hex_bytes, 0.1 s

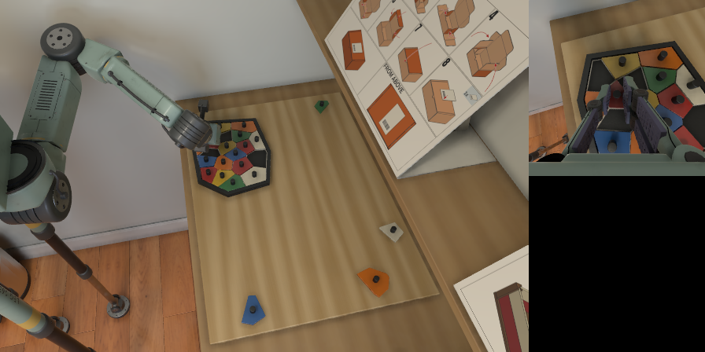R -153 810 758, 6 77 64, 99 0 -10, 19. Base. Camera 859, 0 80 61, 100 0 0

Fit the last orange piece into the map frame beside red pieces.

8007FA790800800800C6C800800800
